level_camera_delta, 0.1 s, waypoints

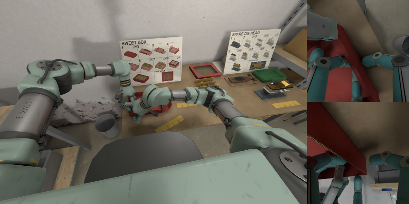R -117 525 312, -51 85 16, -66 -26 -70, 49, tips 0 -31 133, 28 16 132, -29 17 133. L -149 548 377, 5 94 -35, -99 0 -15, 9, tips 0 18 131, 9 -7 135, -5 -6 134. Base. Head -10 53. Camera 1394, 0 80 60, 100 0 0

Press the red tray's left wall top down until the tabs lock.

R501516499498500495485i500500500m509492503 L499499503500500500501t500496500i500501499m494500499 B500501500
